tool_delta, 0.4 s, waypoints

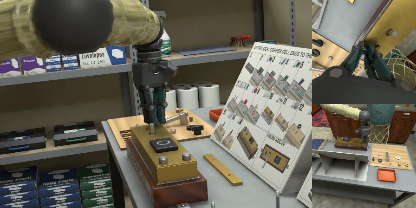R -28 277 1129, 0 100 0, -85 0 -53, 14. Camera 381, -2 21 98, 100 8 0

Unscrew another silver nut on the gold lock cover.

R500499500500500406487
